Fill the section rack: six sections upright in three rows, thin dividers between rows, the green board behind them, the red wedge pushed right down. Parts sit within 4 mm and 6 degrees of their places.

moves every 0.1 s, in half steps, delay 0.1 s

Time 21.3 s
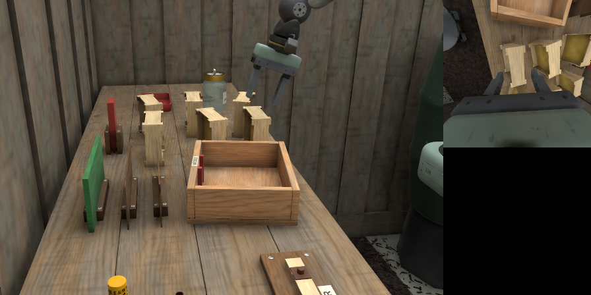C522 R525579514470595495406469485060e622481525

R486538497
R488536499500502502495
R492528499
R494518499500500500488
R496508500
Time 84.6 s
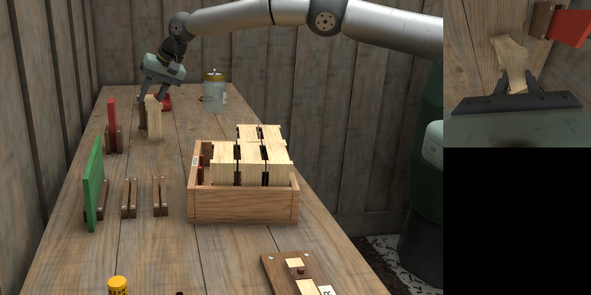C522 R450589542456589512414462466035e560523503

R524476464500506500500
R540462444500510498500
R549456431500512498500e530400425
R554450423500512500500e536404419
R554450423500514500500
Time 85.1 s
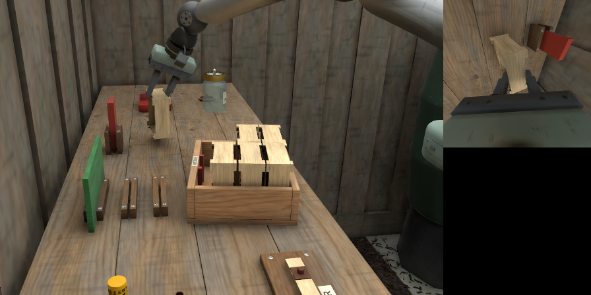C522 R460578526457589516412462474035e567499487

R554450425500514498500
R554452423500514498500
R558458422498516498500
R561466420498516498500
R561476418500516498500
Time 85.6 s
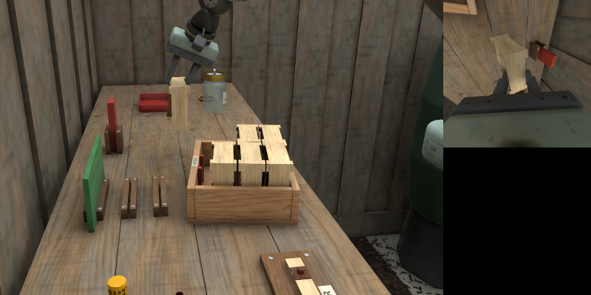C522 R474567507459589521409462486035e577484471

R563482416500518498500e552470423
R565490416500518498500e554476423
R563498416500516498500e554480429
R559508416500512500500
R553516415500508500500
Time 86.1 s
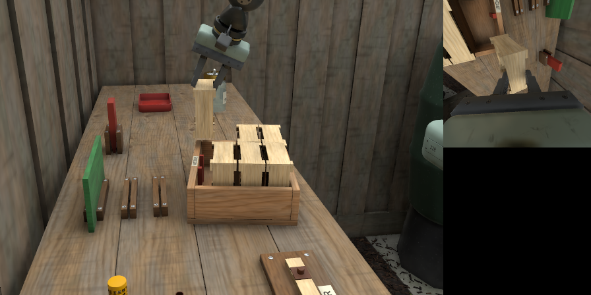C522 R491564484463589527407462500035e592475452

R540518428
R528518447502502498500
R513512471
hold
R500500500
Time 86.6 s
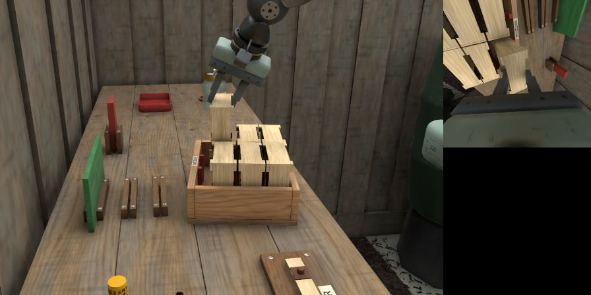C522 R499568470464589529407462502035e600474441

R500500500
hold
R500502498
R501506494498498500500
R501510494
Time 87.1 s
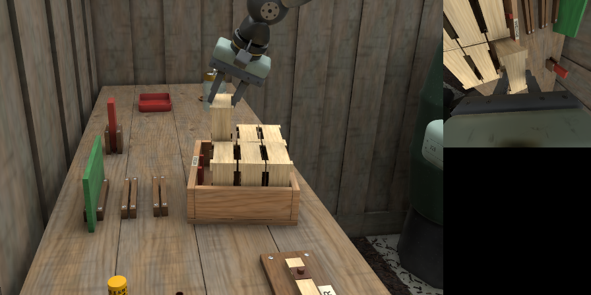C522 R499568469464589528407462502035e600474441

R500512498
R500520498
R500530500
R500542500
R500552500
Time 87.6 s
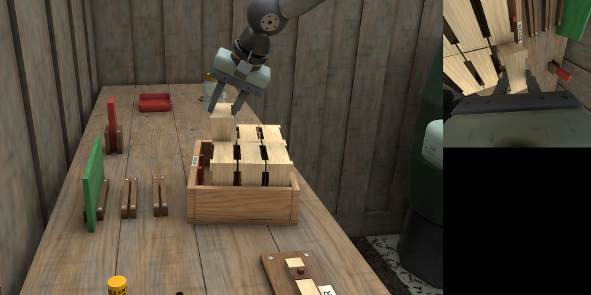C522 R499575469464589528407462502035e597477440

R500550500
R502542500e485522486
R506526499e495514487
R510514499e501504494
R508506501e502498498
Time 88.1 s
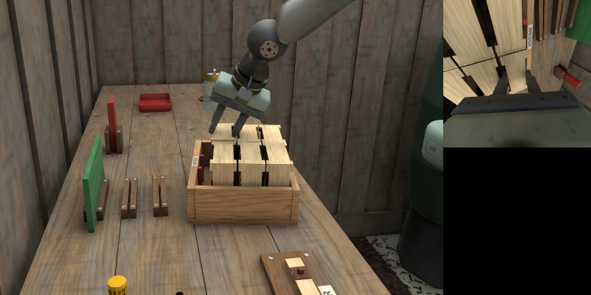C522 R500585469464589528408462502035e595481438

R506506499500500498500
hold
R504506498
hold
hold
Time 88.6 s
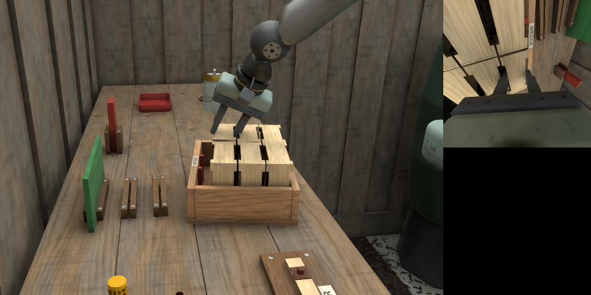C522 R501585469464589528408461502035e595481437

R502506496
hold
R500500500500500500500
hold
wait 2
R500500500500500500510
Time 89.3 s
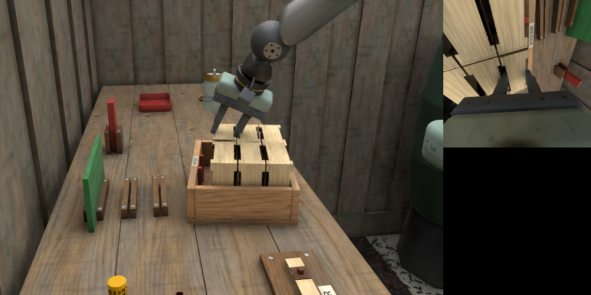C522 R501585469464589528408461502035e595481437

R500500500500500500504
hold
hold
hold
R504498496500500498500
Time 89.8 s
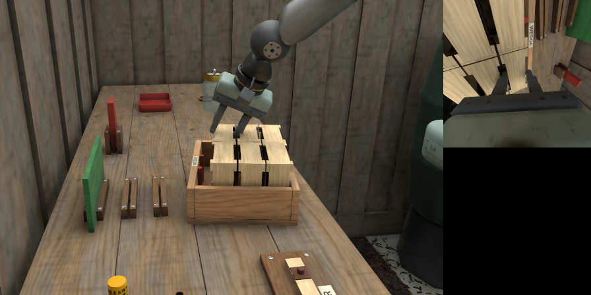C522 R501585469464589528408461502039e595480437

R509492493
R511480489
R511468489
R493462491498496502500
R468462497495494506500
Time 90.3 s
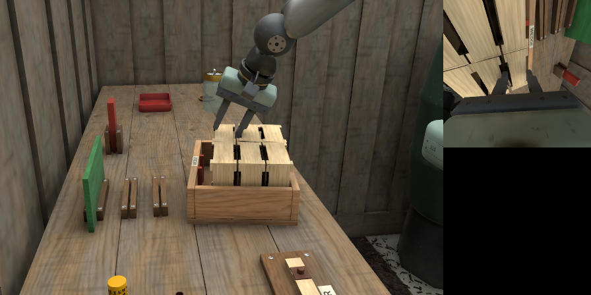C522 R503581467464589528407462502039e598478437

R433470505493492511500
R406480510490490515539
R392488515490488517500
R390490517490486517500
R392498515490486517500e438536554
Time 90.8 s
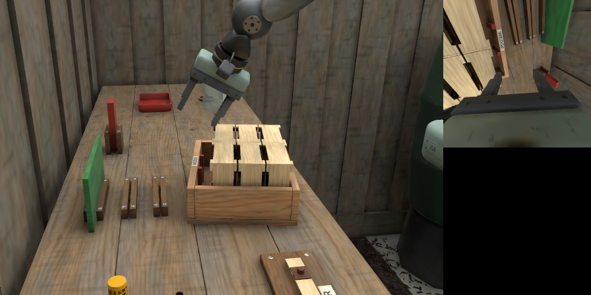C522 R481573469452586517413451497078e587481450

R390506515488488519500e436544556
R392518513488488519500e433552562
R394528515490486517500
R398538514490488517500
R400544512490488517500
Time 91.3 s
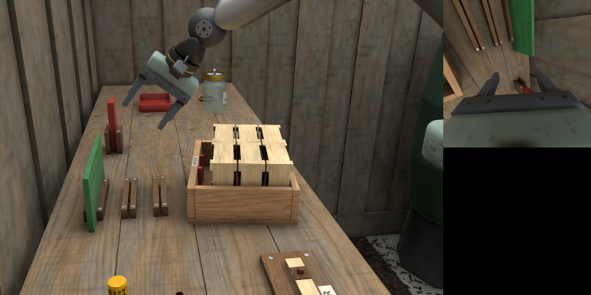C522 R452578473438578503422438492078e569497466

R404548512490488517500
R408548513490488517500
R420542512493490513500
R439534510493494511500
R463520504495496508500
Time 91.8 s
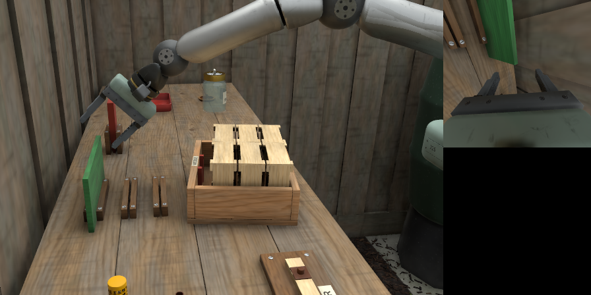C522 R428589476429569491431428490078e557525480

hold
hold
hold
hold
hold
R502502480500500498500
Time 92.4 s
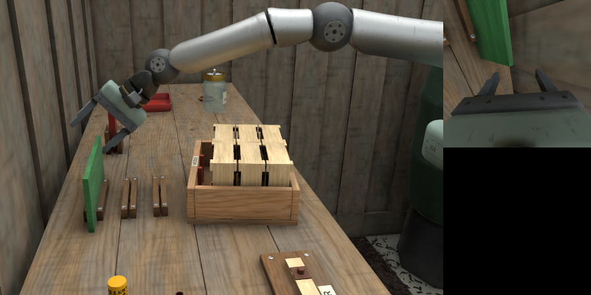C522 R425591477427568489433426490078e556529481

R506502458
R508502441502500496500
R509500435
R511502417500500496500
R516502405
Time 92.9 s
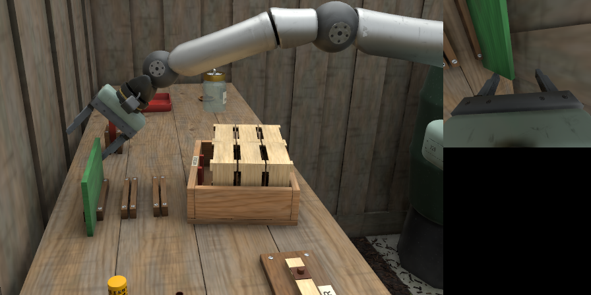C522 R427591465429569490432428490078e556528473

R516500399500500498500
R517498397
R516500399500500502500
R514500403
R512500421500500502500e513516447
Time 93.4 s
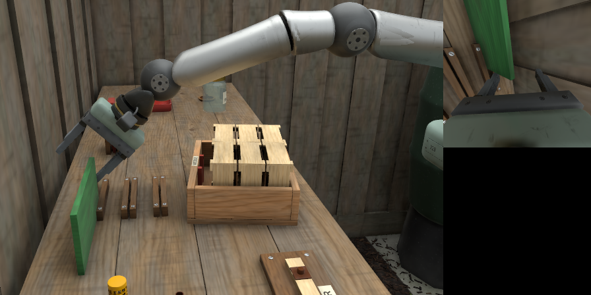C522 R431591436429570490431428490078e560528454

R510500443500500502500
R505500470
R502500496
R513502509
R527500509
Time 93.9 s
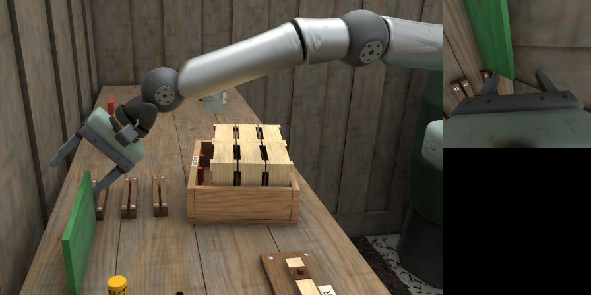C522 R433592426428569490432428490078e562530448

R536500504500500498500
R533502495500500496500
R523502474501500494500
R513504449501500492500
R508504424501500492500
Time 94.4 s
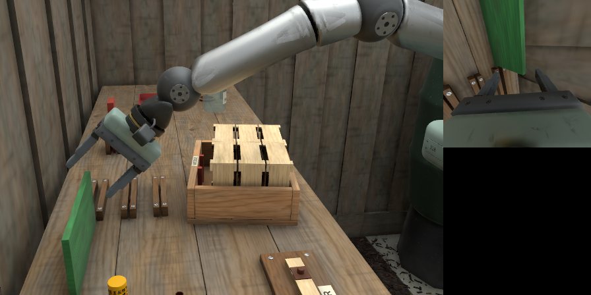C522 R441592423431571490430430490078e566520443

R507502414501500492500
R507502428501500494500
R507502452500500496500
R502500480
R501500494
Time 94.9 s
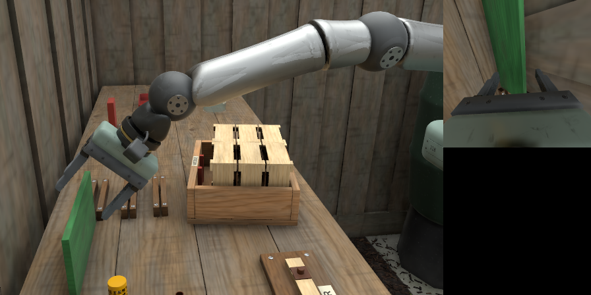C522 R443592405435575490426434489078e566531438

R500500500
hold
R500500500500500500460
R500498500500502496460
R504496498503502492460
R516496502503502488484
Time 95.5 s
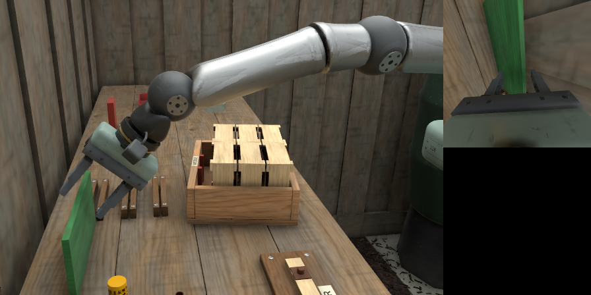C522 R443592405436576491424436489034e565534439

R528496503502500482485
R536500504502500478500
R535504508502500478500
R524502502501500486500
hold
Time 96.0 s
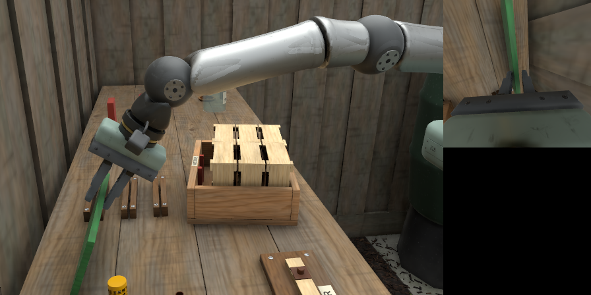C522 R451592406450586493415449488019e565531439

hold
R500500500500500500480
hold
hold
hold
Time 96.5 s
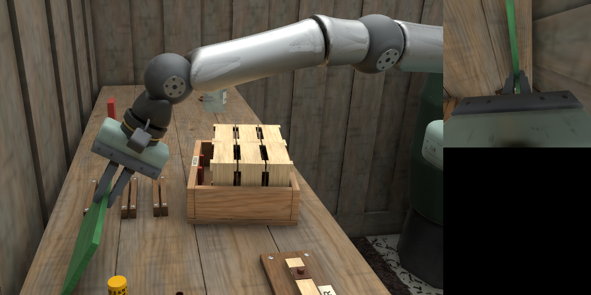C522 R451592406451587493414450488009e565531439

R500496500
R500476500
R500452500500500498500
R503426506500502496500
R509414515501502494500
R521412530499502490500
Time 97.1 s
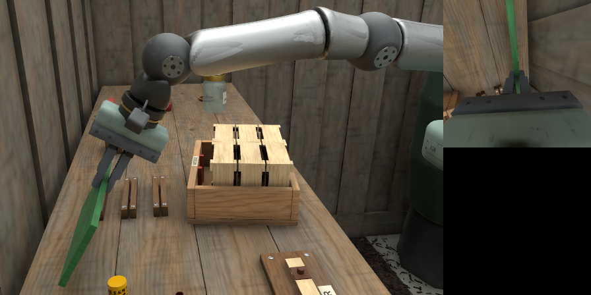C522 R451580407453588494413452489009e564528442

R533426550499504486500
R546444565500504484500
R555460574498504482500e535400512
R558470578498504480500e532416517
R556472582500506478500
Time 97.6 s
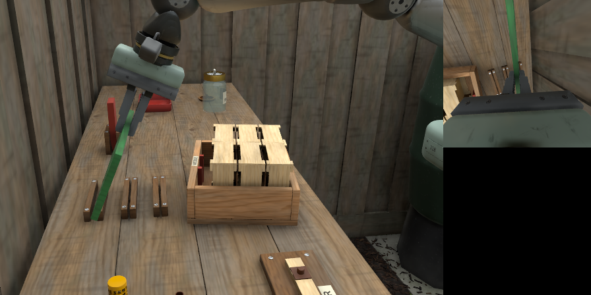C522 R463564423465594494407465492009e572502446

R556472582500506478500
R556474582500504480500
R558472582500504480500
R556472584500506478500
R556478584498506478500
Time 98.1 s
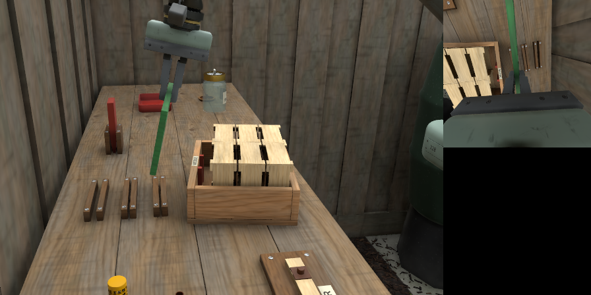C522 R477557443482598495402482496009e577490453

R554490580498506478500
R547522567500506480500
R533556548500504480500e489512509
R518566524499502486500
R507556509499502492500
